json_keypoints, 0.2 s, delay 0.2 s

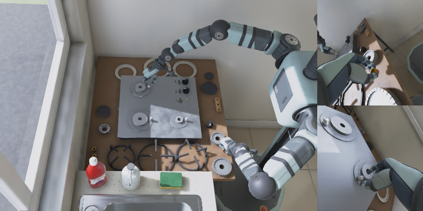R 659 -296 99, -2 -2 -100, 96 26 -3, 13, tips 13 21 105, 13 58 105, 5 36 62, -8 34 55. L 289 75 41, 0 0 -100, -25 97 0, 10, tips 13 -29 104, 20 -51 105, 6 -52 104, -8 -34 49. Base. Camera 730 793 1429, -7 -58 -81, -100 3 6
{"right": {"points": [661.5, -294.3, 218.7, 642.6, -300.6, 99.2, 674.9, -291.8, 98.4], "thumb": [12.8, 21.0, 104.7], "index": [13.0, 58.0, 105.4], "middle": [4.9, 36.1, 61.9], "ring": [-8.1, 33.7, 55.4]}, "left": {"points": [289.3, 74.8, 161.3, 285.2, 88.9, 41.3, 292.8, 60.2, 41.4], "thumb": [12.9, -28.9, 103.9], "index": [20.4, -50.9, 104.8], "middle": [5.9, -51.6, 104.4], "ring": [-8.4, -33.8, 49.3]}, "base": [0.0, 0.0, 0.000]}

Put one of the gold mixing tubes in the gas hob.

{"right": {"points": [661.1, -293.8, 219.1, 642.4, -300.1, 99.6, 674.4, -291.4, 98.7], "thumb": [13.0, 21.1, 104.7], "index": [12.8, 57.6, 105.3], "middle": [4.8, 36.2, 62.2], "ring": [-8.1, 33.5, 54.8]}, "left": {"points": [332.9, 42.1, 226.9, 328.1, 51.9, 107.0, 336.7, 33.9, 106.9], "thumb": [14.4, -45.5, 97.7], "index": [18.4, -43.1, 102.2], "middle": [5.2, -43.7, 101.1], "ring": [-8.4, -34.3, 48.2]}, "base": [-0.1, 0.1, 0.000]}
